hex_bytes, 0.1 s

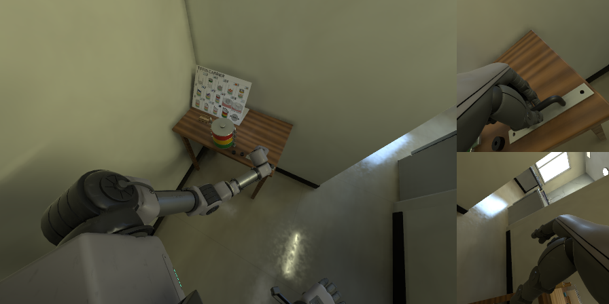R 318 727 -171, 44 88 -19, 78 -27 56, 96, tips 15 -12 123, 26 105 124, 5 106 125, -16 106 122, -40 102 103. L 203 836 428, 0 100 0, -46 0 -89, 9, tips 15 -34 125, 21 -58 126, 5 -58 126, -11 -40 66, -27 -37 60. Base. Head 55 60. Camera 883, 0 87 50, 100 0 0

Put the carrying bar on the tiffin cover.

8008008008008008000008008008008008008008008008008008008008008008008017FD7F0800800800FFF7FF7F37FA800800800800800800800800800800800800800800800800800
